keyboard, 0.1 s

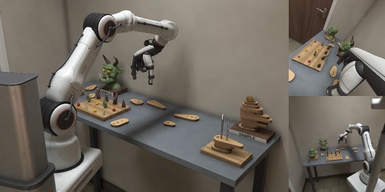R -16 480 1567, -5 100 -4, -67 0 74, 67, tips 21 6 177, 22 126 178, 9 62 106, -14 57 94, -30 55 84. Base. Camera 1513, 0 35 94, 100 1 0

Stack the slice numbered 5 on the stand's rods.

> f1 w1 B 19 9 0.0
